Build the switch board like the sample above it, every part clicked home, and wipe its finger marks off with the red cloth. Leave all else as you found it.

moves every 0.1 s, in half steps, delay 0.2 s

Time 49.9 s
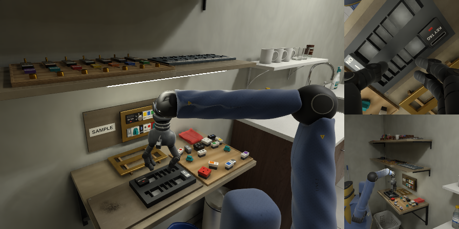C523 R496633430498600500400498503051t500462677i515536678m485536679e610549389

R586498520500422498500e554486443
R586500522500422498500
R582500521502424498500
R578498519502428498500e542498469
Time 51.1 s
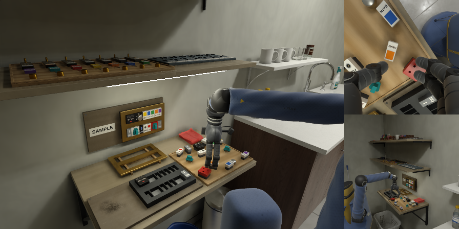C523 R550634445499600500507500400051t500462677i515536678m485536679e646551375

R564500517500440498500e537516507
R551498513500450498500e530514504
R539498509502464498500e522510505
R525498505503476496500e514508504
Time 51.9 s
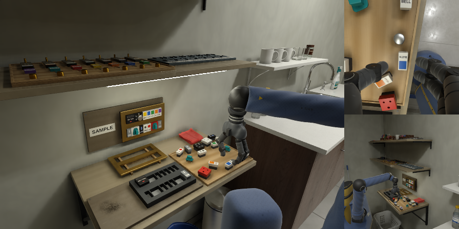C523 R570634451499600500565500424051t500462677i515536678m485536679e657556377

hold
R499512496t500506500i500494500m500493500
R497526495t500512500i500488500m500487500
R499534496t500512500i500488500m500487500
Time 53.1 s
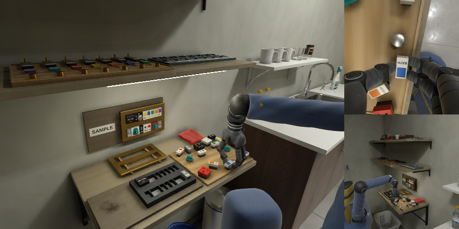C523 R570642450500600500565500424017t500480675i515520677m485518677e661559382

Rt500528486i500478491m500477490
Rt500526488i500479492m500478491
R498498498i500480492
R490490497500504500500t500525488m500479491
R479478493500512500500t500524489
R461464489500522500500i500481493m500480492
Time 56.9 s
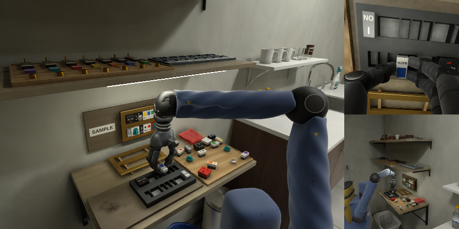C523 R493635431499600499422499437016t500480675i515519677m485518677e604553399

hold
R499502496
R498504498
R498504498
R498502498
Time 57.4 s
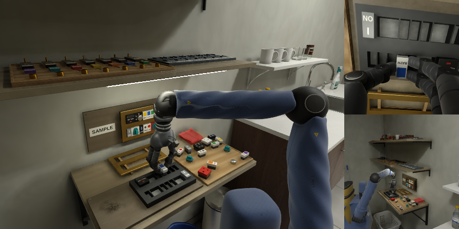C523 R493636430499600499422499437016t500480675i515519677m485518677e604553399

R498502498
R498502498
R498502498
hold
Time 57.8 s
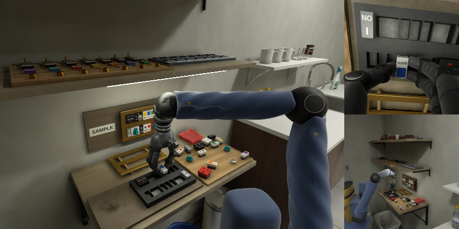C523 R493637431499600499422499437016t500480675i515519677m485518677e605553400

hold
R498506498
R498512498
R498516498
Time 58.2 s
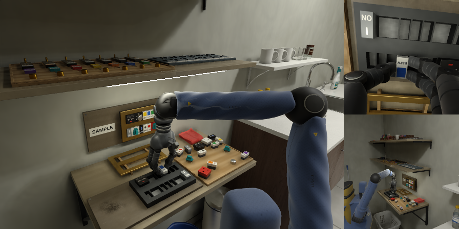C523 R493637431499600499422499437016t500480675i515519677m485518677e605553400

R498518498m500481492
R498514498
hold
R498510498t500523490i500482493m500480492
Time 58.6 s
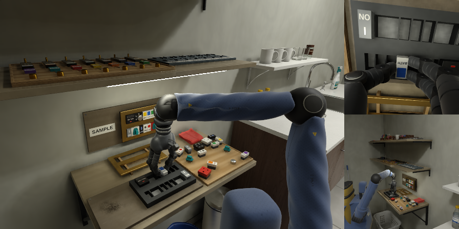C523 R493639431499600499422499437015t500481675i515519677m485518677e605554402

hold
Rt500518493i500486495m500484494
R498506498t500506498i500495498m500495498
R498502498t500499500i500501500m500501500
R498502498t500498500i500502500m500502500
R498498498t500497500i500503500m500503500
R498482498t500496500i500504500m500504500
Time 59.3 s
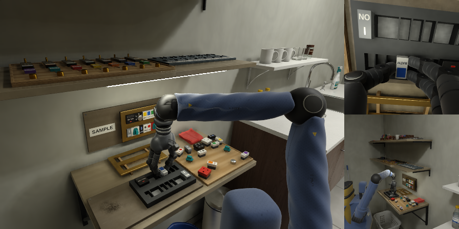C523 R493639430499600499422499437019t500478675i515521677m485520677e605554402

R498464498500500502500t500486500i500512500m500514500e501488476
R495458493497500504500t500487501i500512501m500514501
R491464491495502505500i500510501
R480480483495504505500m500505500
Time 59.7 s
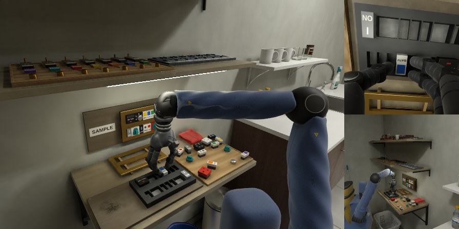C523 R493633430498600498422497437041t500467676i515530677m485531678e605552398

R469492478495504505500
R469502476497502506500
R475506478497502504500
R487506488
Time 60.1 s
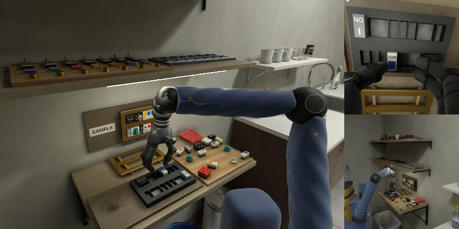C523 R487631426494600495421492439049t500464676i515535678m485535678e605554402

R493506495
R498510498
R498512498
R498514498
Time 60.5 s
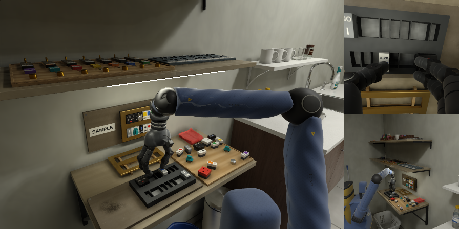C523 R486633425493600494421491440049t500464676i515535678m485535678e605555404

R497518495
R495524495t500498501
R494530497t500497502
R494536497498500502500
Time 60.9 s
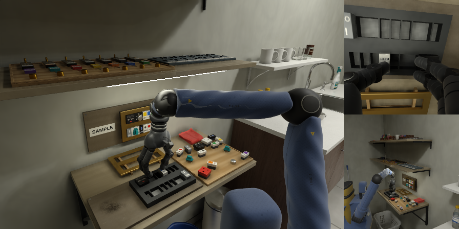C523 R486634425494600496421492440048t500465675i515535678m485535678e604555404

R494538497
Rt500498503
hold
R496534497t500498504
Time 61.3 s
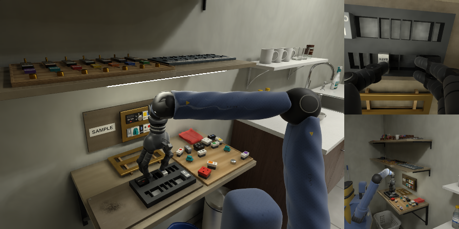C523 R486635425496600497420495440049t500463675i515535678m485535678e602555403

hold
R496532497t500492504i500506500m500506500
R496516497495500503500t500483503i500512500m500512500e521514525
R498498498498500502500t500481503e506500499
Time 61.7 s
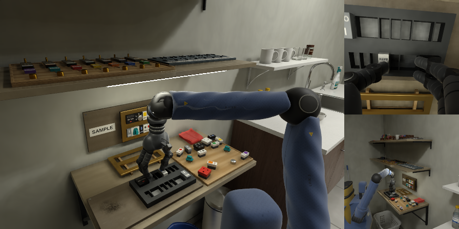C523 R486635425497600498420496440050t500463676i515536678m485536678e601554402

R498486498500500502500t500479502
R504480501500500502500t500484501
R507482505500496502500t500501499
R510490514500488500500t500507498i500501500
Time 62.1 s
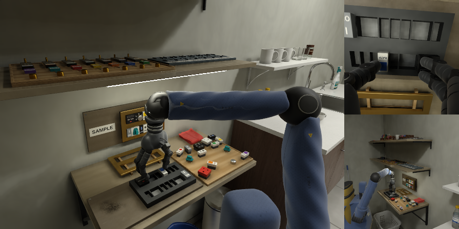C523 R486633425499600499420498440081t500443678i515546678m485547678e599552397

R520498533500478500500t500508498
R530500548500468500500
R543502566502458498500t500502500
R552502580502448498500
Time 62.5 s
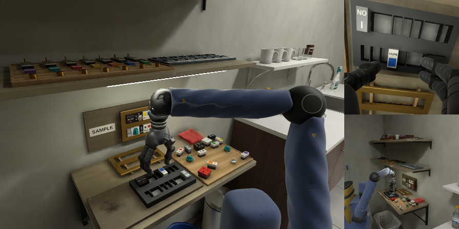C523 R490632432498600498431497428074t500450677i515547678m485547678e602552396

R553500584502444498500e509488475
R557500588502444500500e508494487
R557502588504442499500e507502505
R556504590504444499500e505510521
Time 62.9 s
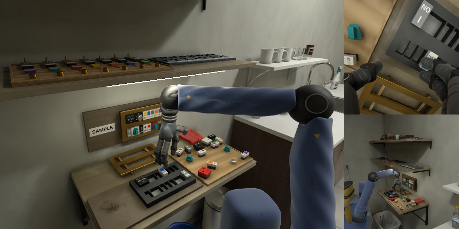C523 R502633450499600498465498407073t500451677i515547678m485547678e604550392

R555502586502446498500e498506514
R553502582502446498500e496506512
R545500571504452499500e496506516
R538500562504460499500e494506513
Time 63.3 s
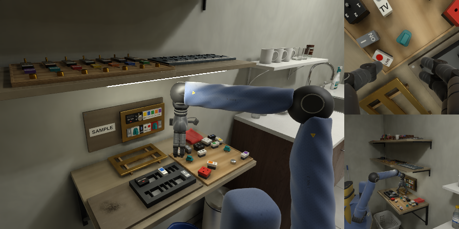C523 R514634469499600498505498400073t500451677i515547678m485547678e605551395

R532500549502468498500e494506513
R523500535502476498500e498510518
R515500524502484498500e500508516
R508502515502490498500e499504510
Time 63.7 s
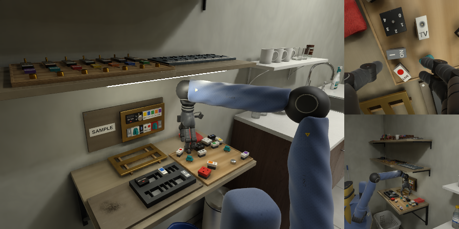C523 R522634481500600499530499405073t500451677i515547678m485547678e605553399

R503500506e497502504
R500498500502498500500
hold
R498498498500500500500
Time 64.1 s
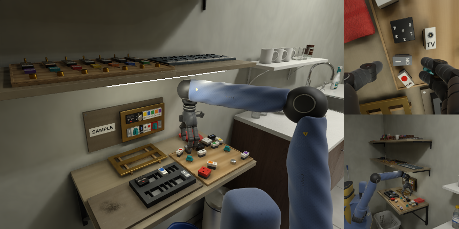C523 R523635483500600500535500406073t500451677i515547678m485547678e605553399

hold
R498500498t500504500i500496500m500496500
R501512496t500512500i500488500m500488500
R501524496t500512500i500488500
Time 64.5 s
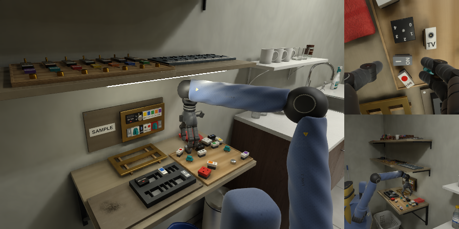C523 R523635483500600500535500406072t500452677i515546678m485547678e605553399

R500530498t500512500i500488500m500488500
R498528498t500504499i500497500m500498500
R496520497t500516496i500489498m500489498
R498512498t500504500i500496500m500495500
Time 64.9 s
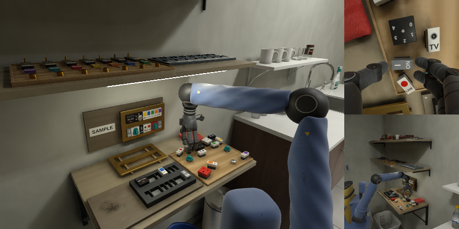C523 R523641483500600500535500406046t500465677i515534678m485534678e608555403

Rt500499501i500500501
Rt500507498i500492498m500497499
R498500498t500519494i500484496m500489497
Rt500522492i500482494m500487495
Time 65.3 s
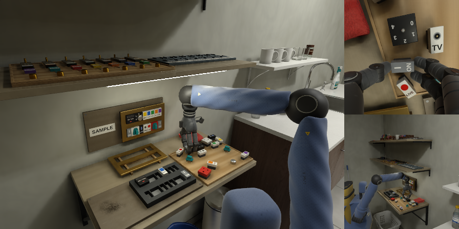C523 R523643483500600500535500406039t500469676i515532678m485529677e609556404

Rt500516495i500484496m500492498
Rt500512497i500484496
Rt500507499i500486497m500503502
R498496498t500504499i500488498m500505502
